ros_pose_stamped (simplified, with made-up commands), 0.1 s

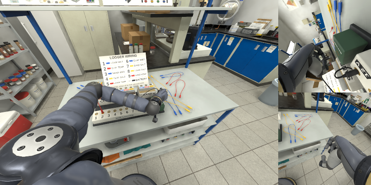R 499 -300 300, 0 35 -94, 100 0 0, 15, tips 17 26 106, 17 68 108, 6 44 74, -9 40 66, -22 39 60. L 608 184 124, 68 65 -35, -70 72 -4, 0, tips 17 -36 106, 19 -56 108, 6 -45 63, -10 -43 56, -22 -42 51. Base. Head 31 42. Camera 122 43 570, 64 38 -67, 52 -86 0
right_pose: {position: {x: 0.4993, y: -0.3000, z: 0.3001}, orientation: {x: -0.695, y: -0.697, z: -0.123, w: 0.125}}
right_gripper: {position: 0.0148}
right_thumb: {thumb_x: 0.0175, thumb_y: 0.0261, thumb_z: 0.1065}
right_index: {index_x: 0.0172, index_y: 0.0681, index_z: 0.1076}
right_middle: {middle_x: 0.0064, middle_y: 0.0436, middle_z: 0.0744}
right_ring: {ring_x: -0.0095, ring_y: 0.0398, ring_z: 0.0657}
right_little: {little_x: -0.0215, little_y: 0.0392, little_z: 0.0598}
left_pose: {position: {x: 0.6076, y: 0.1836, z: 0.1238}, orientation: {x: -0.318, y: 0.756, z: 0.201, w: 0.535}}
left_gripper: {position: 0.0000}
left_thumb: {thumb_x: 0.0174, thumb_y: -0.0360, thumb_z: 0.1055}
left_index: {index_x: 0.0192, index_y: -0.0557, index_z: 0.1077}
left_middle: {middle_x: 0.0063, middle_y: -0.0447, middle_z: 0.0628}
left_ring: {ring_x: -0.0100, ring_y: -0.0431, ring_z: 0.0561}
left_little: {little_x: -0.0220, little_y: -0.0415, little_z: 0.0506}
base: {forward: 0.0000, left: 0.0000, turn_left: 0.000}
head: {pan: 0.543, tilt: 0.734}

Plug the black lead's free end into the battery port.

right_pose: {position: {x: 0.4995, y: -0.3001, z: 0.3001}, orientation: {x: -0.695, y: -0.697, z: -0.123, w: 0.125}}
right_gripper: {position: 0.0152}
right_thumb: {thumb_x: 0.0174, thumb_y: 0.0262, thumb_z: 0.1065}
right_index: {index_x: 0.0175, index_y: 0.0677, index_z: 0.1075}
right_middle: {middle_x: 0.0067, middle_y: 0.0437, middle_z: 0.0742}
right_ring: {ring_x: -0.0095, ring_y: 0.0405, ring_z: 0.0654}
right_little: {little_x: -0.0214, little_y: 0.0393, little_z: 0.0599}
left_pose: {position: {x: 0.6071, y: 0.1834, z: 0.1118}, orientation: {x: -0.313, y: 0.729, z: 0.207, w: 0.573}}
left_thumb: {thumb_x: 0.0198, thumb_y: -0.0525, thumb_z: 0.0963}
left_index: {index_x: 0.0222, index_y: -0.0384, index_z: 0.0952}
left_middle: {middle_x: 0.0063, middle_y: -0.0447, middle_z: 0.0632}
left_ring: {ring_x: -0.0102, ring_y: -0.0425, ring_z: 0.0559}
left_little: {little_x: -0.0216, little_y: -0.0416, little_z: 0.0510}
